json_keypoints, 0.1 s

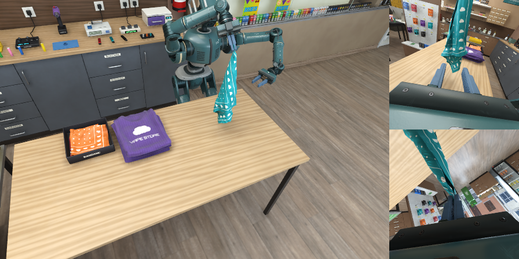R 556 -120 568, 74 -1 -67, 28 91 30, 3. L 513 137 273, 22 -96 -18, -97 -23 0, 38. Base. Camera 1437 -784 1102, -61 34 -72, 43 90 6
{"right": {"points": [467.1, -118.8, 648.8, 552.9, -130.1, 565.0, 559.3, -109.5, 571.8]}, "left": {"points": [486.6, 251.9, 294.5, 485.2, 130.3, 273.2, 541.7, 143.5, 273.4]}, "base": [0.0, 0.0, 0.000]}

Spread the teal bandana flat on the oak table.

{"right": {"points": [468.2, -117.8, 649.8, 553.8, -128.1, 565.7, 560.6, -110.7, 572.8]}, "left": {"points": [486.6, 251.8, 294.6, 485.2, 130.3, 273.3, 541.7, 143.4, 273.4]}, "base": [0.0, 0.1, 0.000]}
